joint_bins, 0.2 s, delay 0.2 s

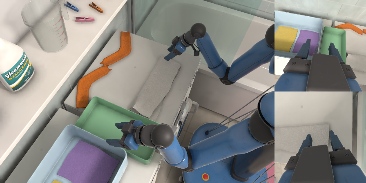R joints 4 12 132 10 -112 1, 526 -210 931, 52 13 -84, 6 -99 -12, 61. L joints 28 31 132 23 -112 -13, 563 382 1099, 79 2 -61, -3 -100 -7, 63. Torso joints 569. Base. Camera 342 693 1995, 20 -49 -85, -93 -38 0

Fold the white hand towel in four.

126 128 128 124 129 132 165 129 130 126 126 128 130 172 128 128 128 128
